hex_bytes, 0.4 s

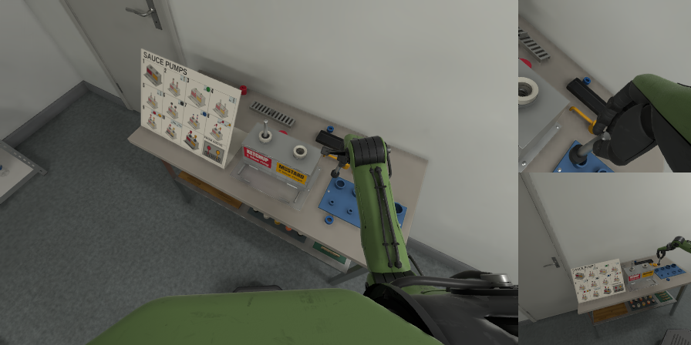R 253 640 411, 0 100 1, 35 -1 94, 6, tips 15 36 124, 24 55 124, 6 58 125, -10 43 56. Base. Camera 865, 0 87 50, 100 0 0

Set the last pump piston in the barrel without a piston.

BFF9516807F87FE531FFF800800800800800800800800800800800800800800800
